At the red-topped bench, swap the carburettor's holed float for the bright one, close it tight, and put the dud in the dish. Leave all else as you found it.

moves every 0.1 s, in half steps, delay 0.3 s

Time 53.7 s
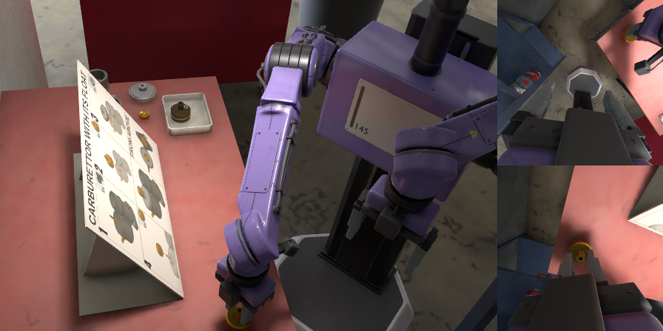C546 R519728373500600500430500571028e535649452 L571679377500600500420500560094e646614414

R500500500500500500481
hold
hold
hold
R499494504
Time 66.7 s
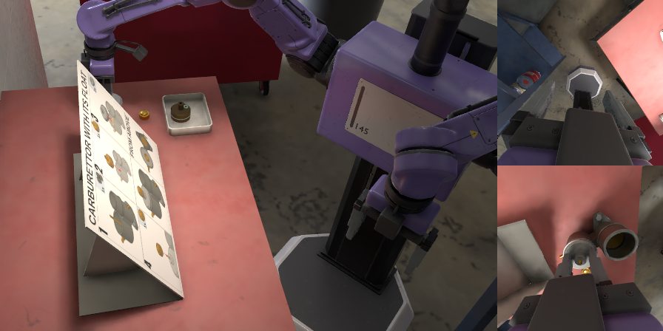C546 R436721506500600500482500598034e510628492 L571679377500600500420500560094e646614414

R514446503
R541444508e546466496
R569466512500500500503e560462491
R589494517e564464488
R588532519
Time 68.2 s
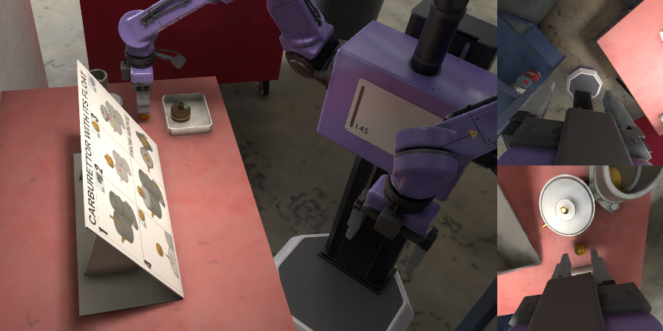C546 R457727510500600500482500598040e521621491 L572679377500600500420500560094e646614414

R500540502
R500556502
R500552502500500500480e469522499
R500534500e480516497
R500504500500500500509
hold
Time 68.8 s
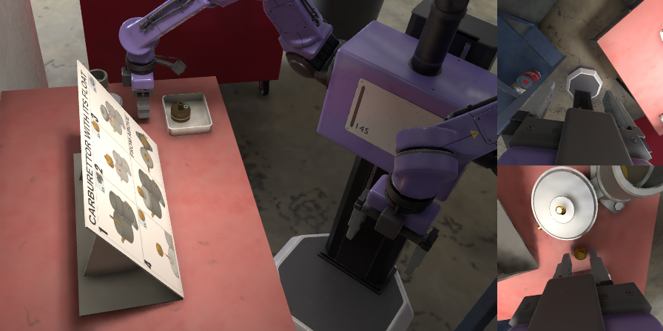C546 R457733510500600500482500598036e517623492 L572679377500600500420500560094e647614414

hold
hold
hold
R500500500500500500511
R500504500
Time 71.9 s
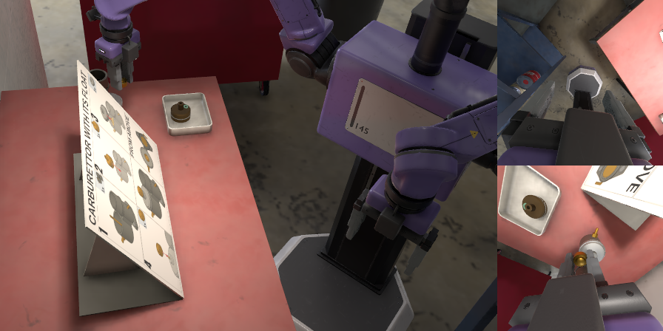C546 R445709508501600500453501412026e520618503 L571679377500600500420500560094e647614414

R473492494500420500500e476516550
R482496496500452500500
hold
hold
hold
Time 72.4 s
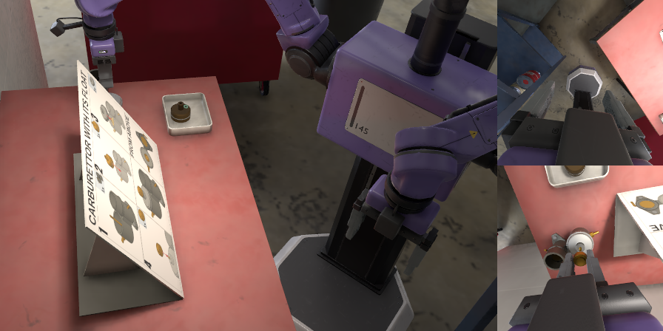C546 R436708506500600500535500406026e513621518 L571679377500600500420500560094e647614414

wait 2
R504510501
R506520501
R506528501
R506528501
R504524501
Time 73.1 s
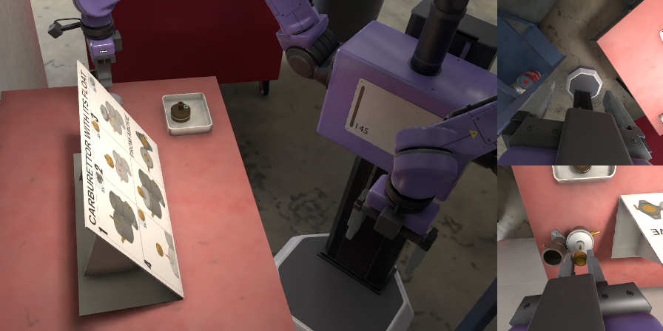C546 R436708506500600500536500407026e513621518 L571679377500600500420500560094e646614414

R502520500
R500516500
R500514500
R502512500
hold
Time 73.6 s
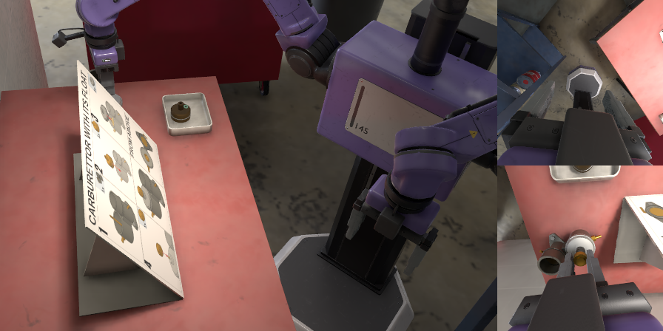C546 R437714506500600500536500407026e511622518 L571679377500600500420500560094e646614414

hold
hold
R502502500500546500500
R500502500500594500500
R500502500500630500500
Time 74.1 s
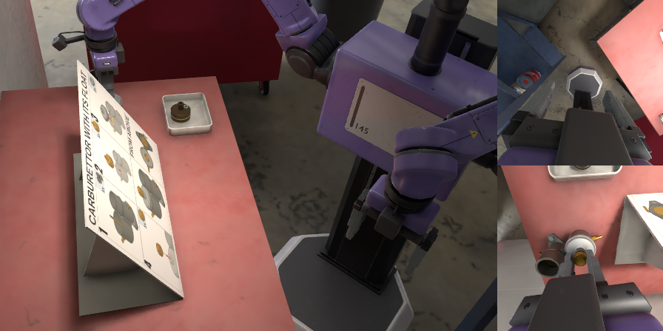C546 R437716506500600500536500407026e511623518 L571679377500600500420500560094e646614414

R500502500500636500500e504504429
R500502500500636500500
R500502500500636500500
R500502502500636500500
R500502502500636500500e500514440
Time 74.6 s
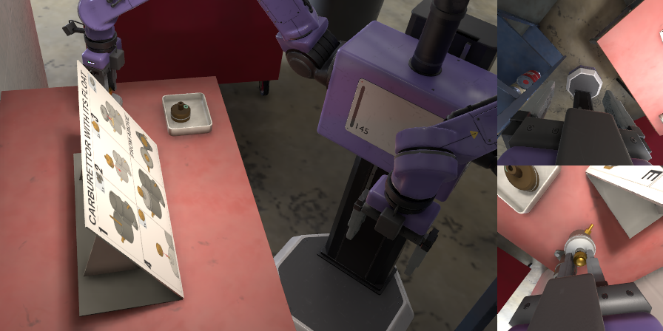C546 R437716506500600500450500413026e512623506 L572679377500600500420500560094e647614414

R500502502500636500500
R500502502502636500500
R500502502502636500500e499522451
R500502502500636500500
R501502502500636500500
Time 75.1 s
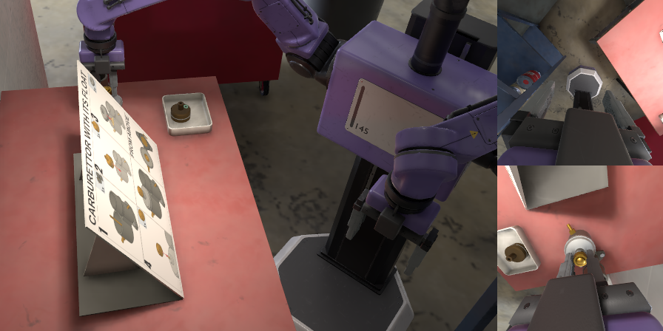C546 R436716506500600500400500503026e512626494 L571679377500600500420500560094e646614414

R501502502500636500500e497522460
R501502502500636500500
R501502502500636498500
R501502502500636498500e497522470
R503502503500636500500
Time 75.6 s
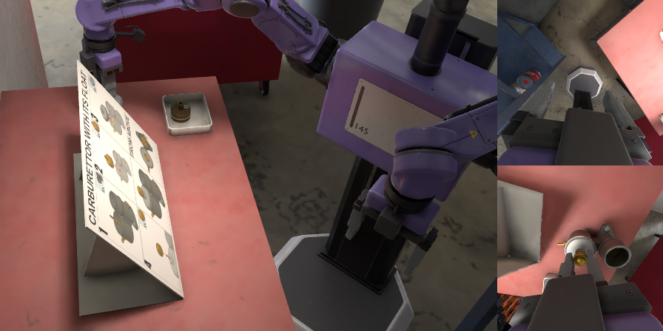C546 R436716506499600500455500589026e512630484 L571679377500600500420500560094e646614414

R502502500500636500500e499522471
R502502500500630500500
R502502500500590500500
hold
hold
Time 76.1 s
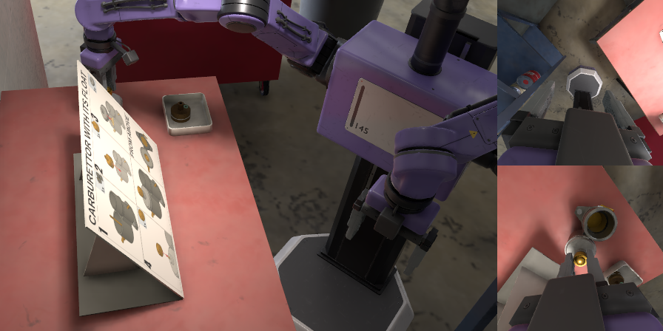C546 R436716506500600500556500583026e511635478 L571679377500600500420500560094e646614414

hold
R502502500500494500510
R502502500500480500500
R502502500500440500500e501496506
R500500500500400500500
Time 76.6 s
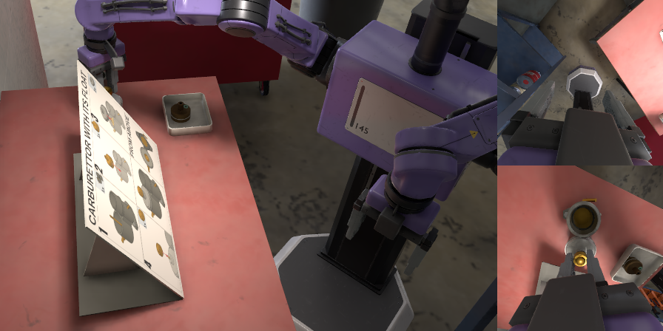C546 R436716506500600500571500571026e511635478 L571679377500600500420500560094e646614414

R500500500500372500500e500486518
R500500498500364500500
R500500498500362498500
R500500500500364500500e499482529
R500500500500364500500
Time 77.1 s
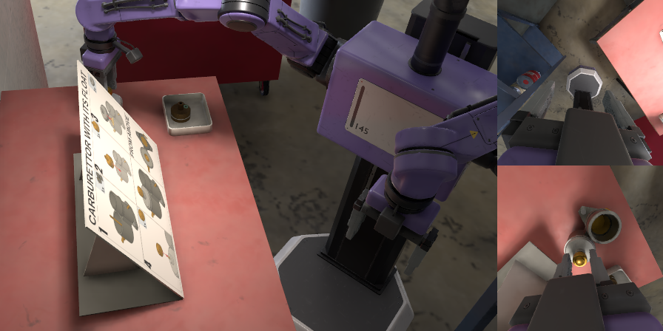C546 R436716506499600500515500599036e511634480 L571679377500600500420500560094e646614414

R502502500500364500500
R500500500500362500500e501482533
R500500500500364500500
R500500500502364500500
R500502500502364500500
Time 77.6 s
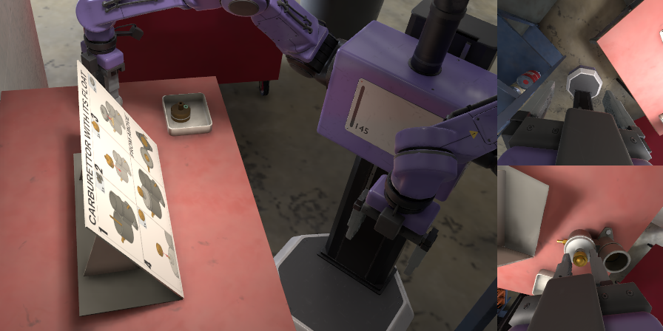C546 R436717506500600500413500550036e511628489 L571679377500600500420500560094e646614414

R500500500500362500500e499484547
R500500500500364500500
R500500500500364500500
R500502500500364500500e497490557
R500502500500364500500
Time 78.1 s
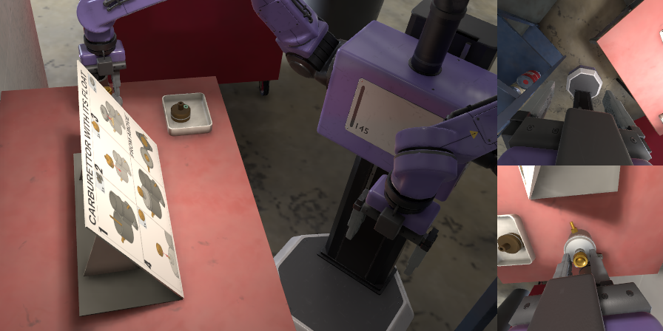C546 R436717506500600500410500456036e511625497 L571679377500600500420500560094e646614414

R500500500500364500500
R502500500500368500500e496500563
R502500500500376500500e492508588
R502502500500412500500e493512585
R498500500500454500500
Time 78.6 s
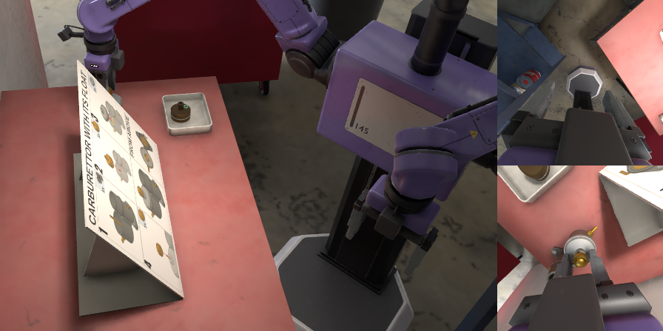C546 R436717506500600500497500400036e510623510 L571679377500600500420500560094e646614414

hold
hold
hold
R502500499500508500478
R502500500498520500500
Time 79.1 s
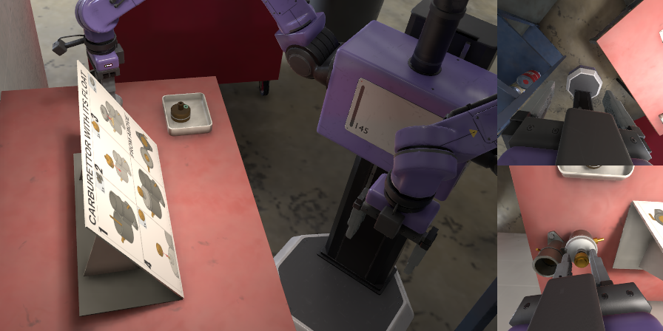C546 R436717506500600501546501411036e509625524 L571679378500600500420500560094e646614414

R502500500498560500500
R500500500500600500500
R500500500500628500500
R500500500500636500500
R500500500500636500500e507498428
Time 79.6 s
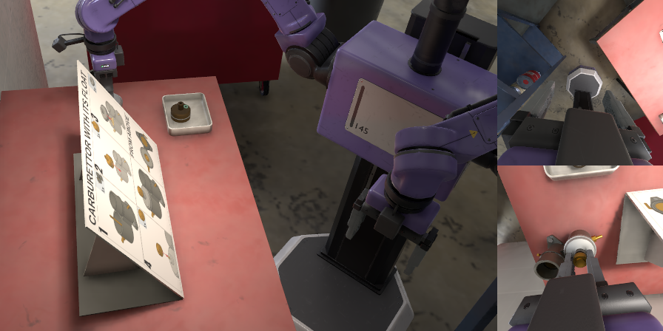C546 R436717506500600500525500403026e509624522 L571679377500600500420500560094e646614414

R500500502502636500500
R500500502502636500500
R500500500502636500500
R500500500502636500500e504512439
R500500500500636500500
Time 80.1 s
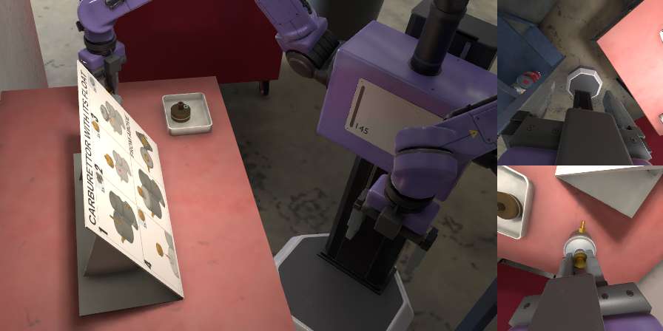C546 R436717506500600500427500432026e511623507 L571679377500600500420500560094e646614414

R500500502500636500500
R500500500500636500500e500520449
R500500502500636500500
R500500500500636500500
R500500500500638500500e499522461
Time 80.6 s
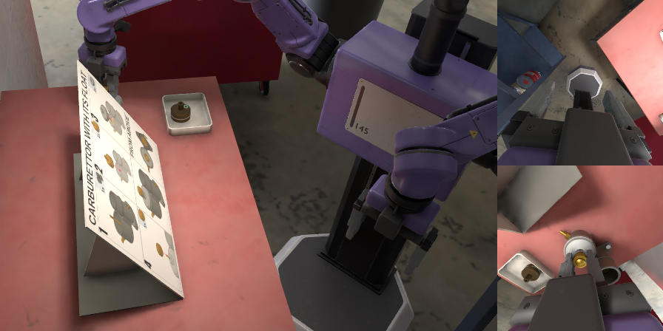C546 R436717506500600500410500543026e511627493 L571679377500600500420500560094e646614414

R500500500500638500500
R500500502500636500500
R500500502500636500500e497522470
R500500502500636500500
R500500500500628500500
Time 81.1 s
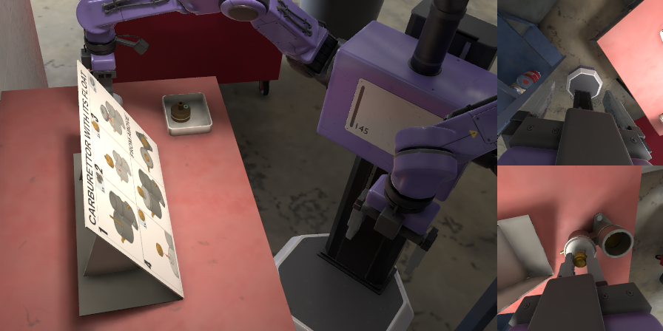C546 R436718506499600500486500599026e511631485 L571679377500600500420500560094e646614414

R500500500500588500500
R500500500500544500500
Re499506494
hold
hold
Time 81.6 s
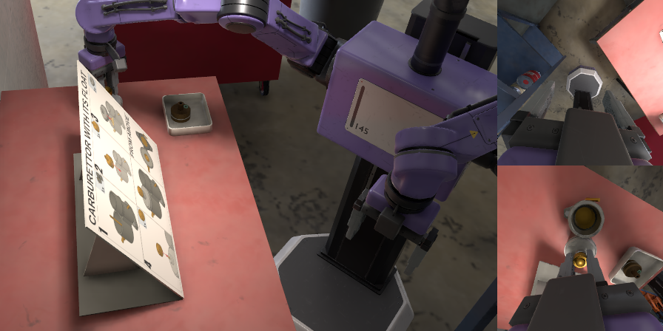C546 R436718506500600500569500572026e511634480 L571679377500600500420500560094e646614414

hold
R500500502500492500510
R500500502500478500500
R500500500500440500500
R500500500500400500500e500486516
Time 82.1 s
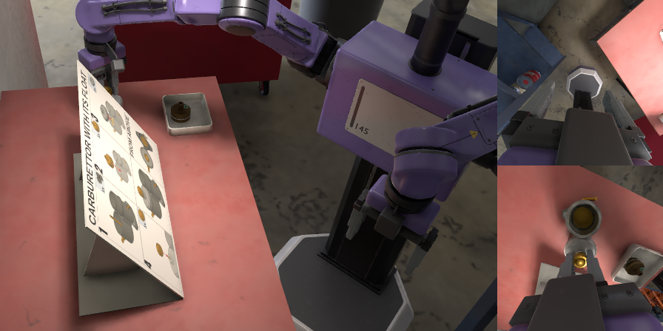C546 R436718506500600500571500570026e511635479 L571679377500600500420500560094e646614414

R502500500500374500500
R502498500500364500500e500482525
R502498500500364500500
R500498500500364500500
R500500500500364500500e499482533
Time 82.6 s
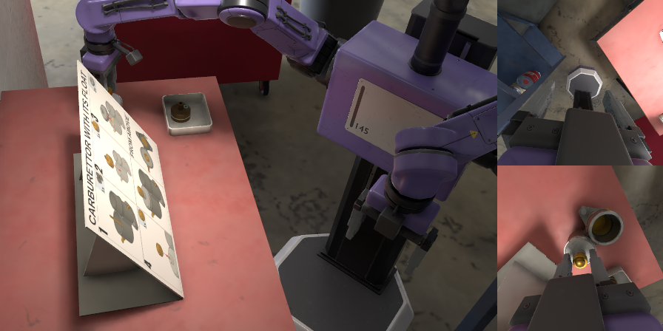C546 R436718506500600500515500599036e511633482 L571679377500600500420500560094e646614414

R500500500502362500500
R500500500502362500500
R500500500500364500500
R500500500500364500500e499484547
R500500500500364500500
